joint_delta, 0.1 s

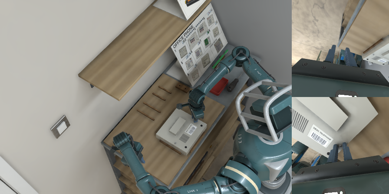R joints 99 27 -103 108 95 -78 -153, 404 -62 70, 0 1 -100, 79 -61 0, 17. L joints 103 52 -101 78 -70 107 37, 461 336 149, -33 -6 -94, 16 -99 1, 30. Torso joints 367. Base. Camera -26 770 1639, 38 -42 -82, -81 -59 -8

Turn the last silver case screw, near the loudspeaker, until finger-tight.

R499498500499497500741491 B500500500
